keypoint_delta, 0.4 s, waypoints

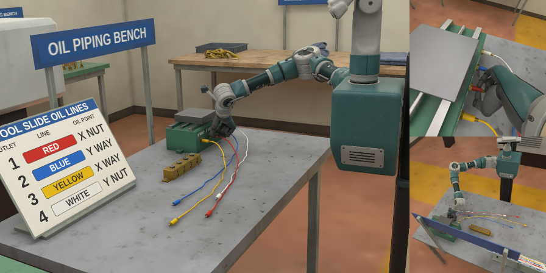R 7 581 1784, -48 88 4, 54 26 80, 3, tips 15 35 105, 18 59 108, 7 45 63, -10 43 56, -22 42 51. Base. Camera 619, -1 31 95, 100 5 0

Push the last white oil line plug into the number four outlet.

R514471500498498495503501503t501497501i499505500m500499505r500500503l501498504 B500500500
